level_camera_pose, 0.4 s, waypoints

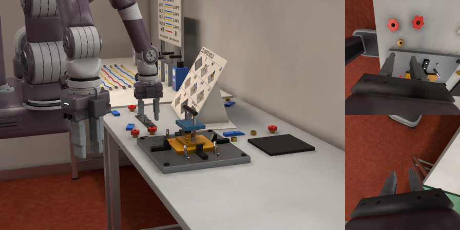R -182 361 1095, 0 100 0, 67 0 75, 34. L -90 500 1868, 1 100 -1, 97 0 23, 42. Base. Camera 592, 0 26 97, 100 1 0
R454590524500600500567500575034 L477625717501600499597500523042 B500500500

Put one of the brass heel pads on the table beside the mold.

R454590524501600499567500575035 L470633722501600500597500523042 B499500500
